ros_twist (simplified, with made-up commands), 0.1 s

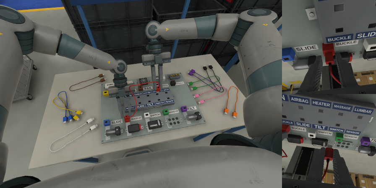R 455 -168 161, -59 0 -81, 1 -100 0, 19. L 377 20 56, -61 1 -79, 0 -100 -1, 33. Base. Head -11 57. Camera 125 -14 644, 53 -10 -84, -19 -98 0

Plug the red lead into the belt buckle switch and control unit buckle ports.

right_twist: {linear: {x: 0.000, y: 0.000, z: 0.000}, angular: {x: 0.00, y: 0.00, z: 0.00}}
right_gripper: {position: 0.000}
left_twist: {linear: {x: 0.060, y: 0.009, z: 0.155}, angular: {x: 0.00, y: 0.00, z: 0.00}}
left_gripper: {position: 0.033}
cmd_vel: {linear: {x: 0.000, y: 0.000}, angular: {z: 0.00}}
head: {pan: 0.00, tilt: 0.00}
